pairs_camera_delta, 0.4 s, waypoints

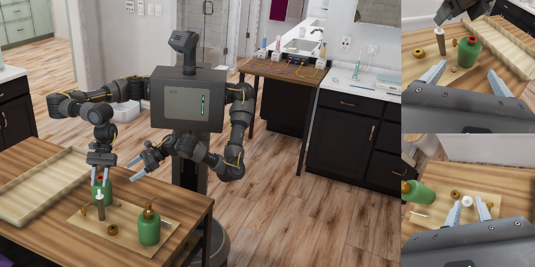R -399 196 1515, -7 97 -24, -100 -7 3, 34. L -295 163 1640, -84 55 0, -30 -46 83, 97. Base. Camera 1078, 4 -88 -48

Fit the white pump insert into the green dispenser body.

R: position x=+6 y=+3 z=+2 rotation rx=+0.1 ry=+0.1 rz=+0.0 | L: position x=+31 y=+3 z=+15 rotation rx=+0.2 ry=-3.5 rz=-1.0 | base forward=+0 left=+0 turn_left=+0.0
